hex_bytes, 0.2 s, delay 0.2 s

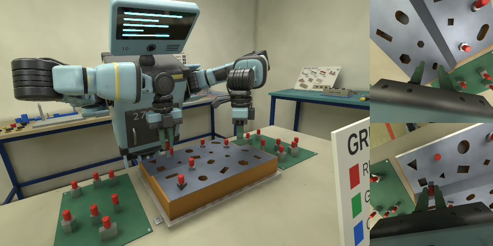R -80 253 588, 0 100 0, 92 0 38, 15. L 179 260 612, 0 100 0, 31 0 95, 34. Base. Camera 378, -2 29 96, 100 7 0

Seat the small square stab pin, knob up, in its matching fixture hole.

865A5C82A7F07FF8F9E5D6FAA358567FE8038FBB08800800800
